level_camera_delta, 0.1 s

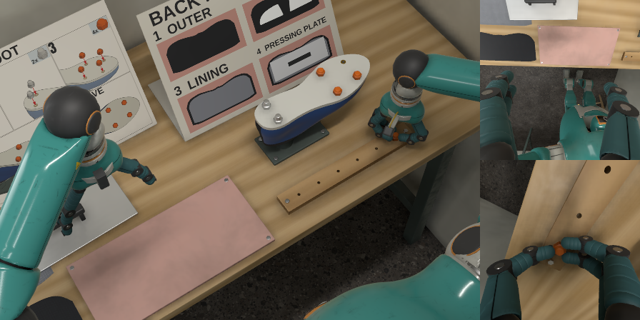R 281 1370 885, 0 100 0, -90 0 44, 8, tips 0 -15 130, 12 10 132, -12 10 132. L -246 1029 560, 0 100 0, 86 0 52, 126, tips 0 75 145, 12 -74 147, -12 -74 147. Base. Camera 1386, -3 85 52, 100 4 0

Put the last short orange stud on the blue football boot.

R500501500500500500497t500502499i500497498m500499498 L500500500 B500500500
